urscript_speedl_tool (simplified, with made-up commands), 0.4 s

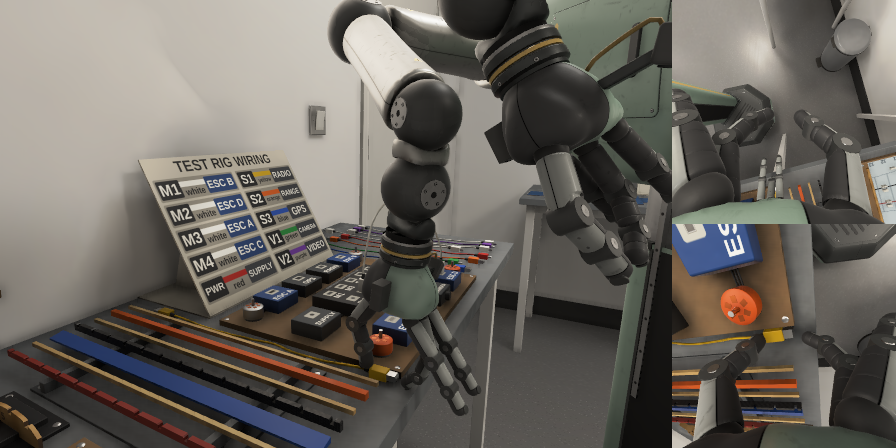R 66 295 501, -10 99 7, 80 12 -59, 42, tips 0 -31 145, 23 101 130, 0 29 146, -23 102 129. L 212 88 308, 38 86 -34, -76 8 -65, 23, tips 0 21 145, 23 -101 131, 0 -19 146, -23 -101 131. Base. Camera 317, 0 21 98, 100 0 0

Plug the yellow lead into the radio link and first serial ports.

right: speedl(in_tool([0.004, 0.057, -0.007, 0.00, 0.00, 0.00]), a=5)
right: rq_move(169)
right: set_thumb([0.000, 0.000, 0.000])
right: set_index([0.000, 0.000, 0.000])
right: set_middle([0.000, 0.000, 0.000])
right: set_ring([0.000, 0.000, 0.000])
left: speedl(in_tool([0.000, 0.000, 0.000, 0.00, 0.00, 0.00]), a=5)
left: rq_move(208)
left: set_thumb([0.000, 0.000, 0.000])
left: set_index([0.000, 0.000, 0.000])
left: set_middle([0.000, 0.000, 0.000])
left: set_ring([0.000, 0.000, 0.000])
set_base([0.000, 0.000, 0.000])
